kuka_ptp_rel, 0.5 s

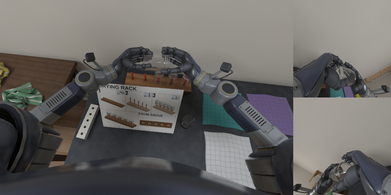R joints 79 47 -110 110 133 -14 0, 444 -27 411, 0 100 0, 100 0 0, 88, tips 15 -5 125, 21 99 126, 4 98 125, -12 99 121, -27 98 106. L joints 81 47 -110 111 130 -15 3, 440 34 412, 0 -100 0, -100 0 0, 42, tips 15 -20 124, 21 -73 125, 4 -82 125, -13 -80 121, -28 -83 109. Torso joints 761. Base. Head 6 64. Camera 94 6 800, 43 4 -90, 10 -99 0

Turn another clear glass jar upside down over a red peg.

R: PTP_REL {A1 -0.13, A2 0.78, A3 -0.61, A4 0.27, A5 -0.47, A6 0.75, A7 0.15}
R: GRIP(88.3)
L: GRIP(27.4)
